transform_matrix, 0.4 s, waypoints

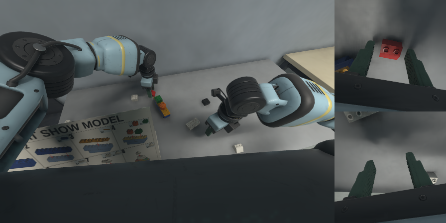R 350 -204 81, 0 0 -100, 42 -91 0, 50. L 623 55 25, 0 -1 -100, 98 -21 0, 50. Base. Head -4 58. Camera 188 -4 501, 53 -4 -85, -7 -100 0
right matrix: 0.908 0.419 -0.004 0.350 0.419 -0.908 -0.002 -0.204 -0.004 0.000 -1.000 0.081; gripper: 0.050
left matrix: 0.206 0.979 -0.001 0.623 0.978 -0.206 -0.006 0.055 -0.006 0.001 -1.000 0.025; gripper: 0.050
base: 0.000 0.000 0.000
head: -0.071 1.014

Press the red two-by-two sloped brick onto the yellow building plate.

right matrix: 0.908 0.419 -0.005 0.350 0.419 -0.908 -0.002 -0.205 -0.005 0.000 -1.000 0.081
left matrix: 0.206 0.979 0.002 0.623 0.979 -0.206 -0.005 0.055 -0.005 0.003 -1.000 0.013
head: -0.072 1.013
